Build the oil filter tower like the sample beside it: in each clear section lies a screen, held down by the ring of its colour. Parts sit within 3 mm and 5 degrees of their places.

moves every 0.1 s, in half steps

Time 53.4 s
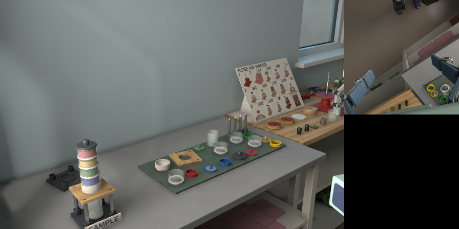C519 R653604530500600500404500473138e633486458

hold
B501501501
B503505504
B506510508
B509515512
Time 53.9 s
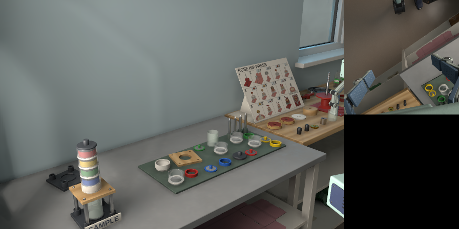C519 R650604531500600501404500472138e631486459

B512519516
B515523519
B517526522
B519530525
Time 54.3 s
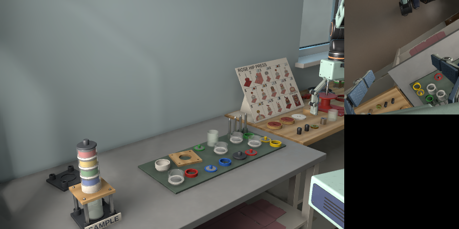C519 R632604534500600500406500466138e617486461

B520533527
B521535528
B522537530
B523538531
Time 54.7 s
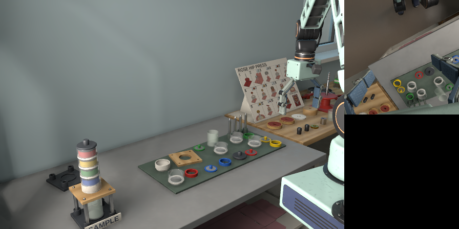C519 R604604538500600500409500458138e596486464

B523538531
B523537531
B522536530
B521534529
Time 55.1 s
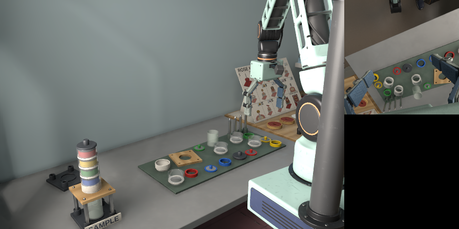C519 R574604539500600500413500450138e572486465

B520532526
B519530524
B517527522
B514522519
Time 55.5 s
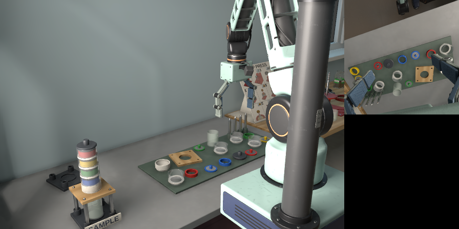C519 R549604539500600500418500443138e553486464

B511518515
B508513511
B506509508
B503504504
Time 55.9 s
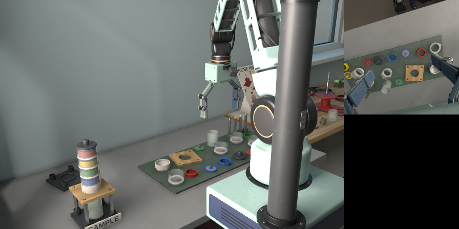C519 R538604537500600500420500440138e545486463

hold
hold
R477508498
R446518497502498501500
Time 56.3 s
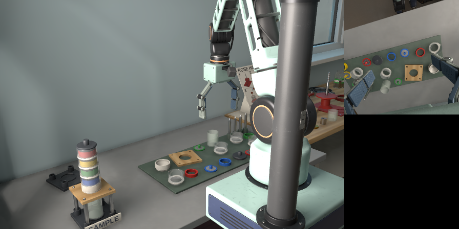C519 R536604537500600500420500440138e544486463

R420526496504496502500
R403532495505494503500
R399534495505494504500
R395534493505494504500
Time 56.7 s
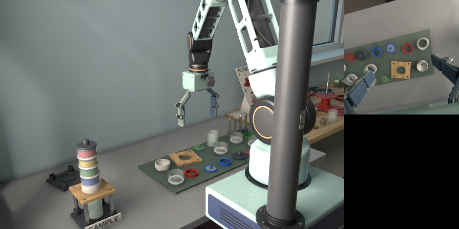C519 R516611536498600503422500438138e537489466

R397534494505494504500
R394534495505494504497
R394534495505496504500
R392534494505494504497
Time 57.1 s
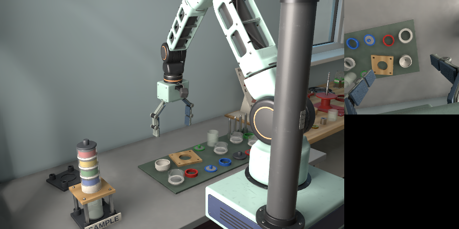C519 R493619535495600506424500435135e526494469

R395534493505494504500
R397534494504494506500
R395534493504494506500
R394534495506496505500
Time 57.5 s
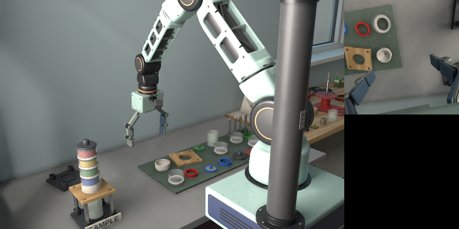C519 R470626533492599508427500431134e515501471

R396534496506496505500
R397534494505494504497
R397534494504494506500
R395534493504494506500
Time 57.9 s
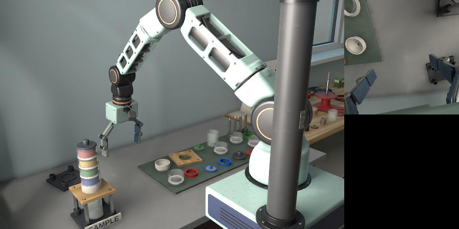C519 R447634532489599511430500429131e503512472

R395534493504494506500
R396534496505494504500
R396534496506496505500
R397534494506496507500
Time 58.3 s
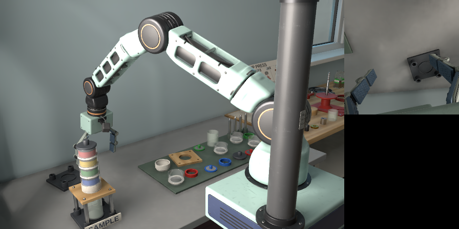C519 R424642530486598513433500426131e491527472

R397534494504494506500
R402534497504494506500
R427536497
R456534499503498503500
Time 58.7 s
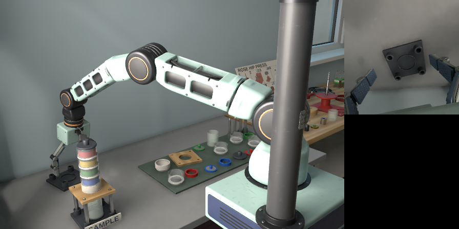C519 R404649529483597515435500424131e482546472

R481520502
R495506502
hold
hold
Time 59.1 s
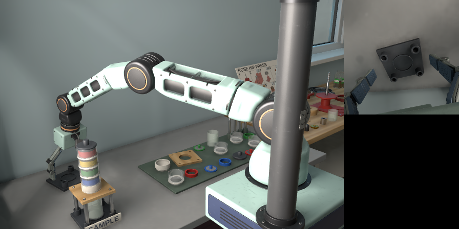C519 R401652529482597515436500424131e481551472

hold
hold
hold
R497500501
hold
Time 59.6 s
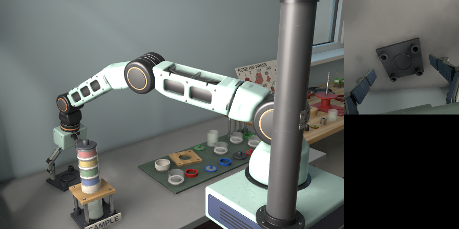C519 R401652529482597515436500424131e481551472

R500500500
hold
hold
R501516498
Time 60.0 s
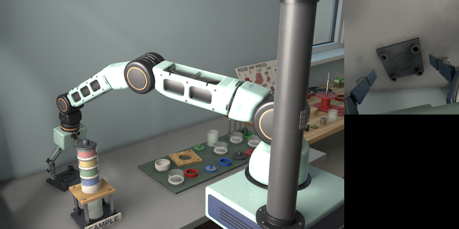C519 R401652529481597515436500424131e481551472

R503532495
R503538495
R501534498
R500524500502498501500
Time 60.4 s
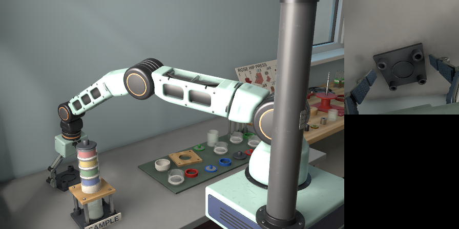C519 R402660528482597515436500423131e481555472

R499512502
R500504500500500500500
hold
hold
